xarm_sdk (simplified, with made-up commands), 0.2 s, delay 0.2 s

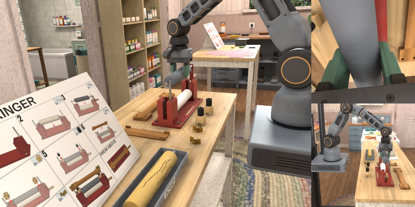R 489 -170 169, -1 0 -100, 100 -1 -1, 44. Base. Camera 145 838 420, 40 -85 -34, -91 -40 -6
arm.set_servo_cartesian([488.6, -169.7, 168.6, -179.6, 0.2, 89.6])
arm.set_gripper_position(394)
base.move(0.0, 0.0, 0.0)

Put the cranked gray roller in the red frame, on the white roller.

arm.set_servo_cartesian([487.4, -170.2, 139.1, -179.7, 0.1, 89.6])
arm.set_gripper_position(304)
